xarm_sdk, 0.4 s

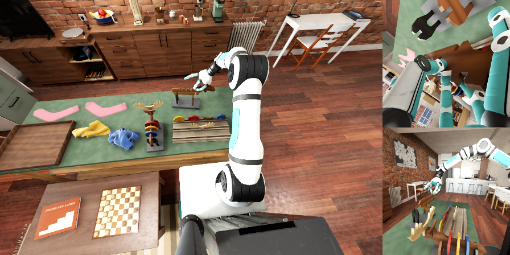R 751 64 252, 9 56 -82, -98 17 1, 5, tips 0 -11 146, 90 -29 144, 6 8 146, -6 8 146, -89 -29 145. Camera 42 179 896, 51 -6 -86, -11 -99 0
arm.set_servo_cartesian([750.7, 63.9, 251.8, 179.0, 34.6, -100.5])
arm.set_gripper_position(29)
arm.move_thumb(0.0, -11.5, 145.8)
arm.move_index(90.0, -29.1, 144.3)
arm.move_middle(5.7, 8.3, 146.3)
arm.move_ring(-6.3, 8.4, 145.8)
arm.move_little(-89.4, -28.8, 145.2)

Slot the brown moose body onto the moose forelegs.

arm.set_servo_cartesian([808.0, 71.4, 238.3, 179.4, 34.9, -101.6])
arm.set_gripper_position(37)
arm.move_thumb(0.0, 11.8, 129.0)
arm.move_index(89.7, -28.9, 144.4)
arm.move_middle(-6.5, -10.5, 131.3)
arm.move_ring(5.7, -8.5, 131.9)
arm.move_little(-89.8, -29.3, 145.1)
